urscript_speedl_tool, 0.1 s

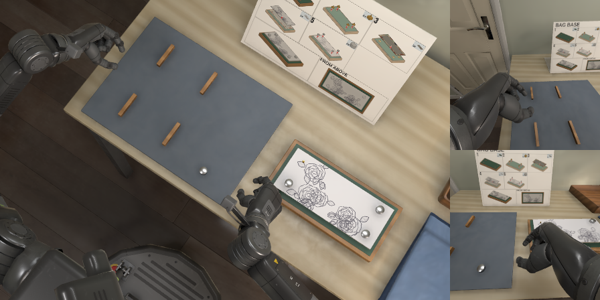R 78 1410 288, -34 82 46, 80 0 60, 17, tips 15 25 125, 15 69 125, 7 43 74, -10 40 66, -22 39 60. L -237 1306 579, 54 82 -19, -33 0 -94, 17, tips 15 -25 125, 15 -69 125, 6 -43 74, -10 -40 66, -21 -39 59. Base. Camera 1498, 1 97 26, 100 -1 0

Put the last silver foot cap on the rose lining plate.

speedl(in_tool([0.102, -0.097, 0.173, 0.26, -0.04, -0.41]), a=5) # right
rq_move(211) # right
set_thumb([0.000, 0.000, 0.000]) # right
set_index([0.000, 0.000, 0.000]) # right
set_middle([0.000, 0.000, 0.000]) # right
set_ring([0.000, 0.000, 0.000]) # right
set_little([0.000, 0.000, 0.000]) # right
speedl(in_tool([0.000, 0.000, 0.000, 0.00, 0.00, 0.00]), a=5) # left
rq_move(210) # left
set_thumb([0.000, 0.000, 0.000]) # left
set_index([0.000, 0.000, 0.000]) # left
set_middle([0.000, 0.000, 0.000]) # left
set_ring([0.000, 0.000, 0.000]) # left
set_little([0.000, 0.000, 0.000]) # left
set_base([0.000, 0.000, 0.00])
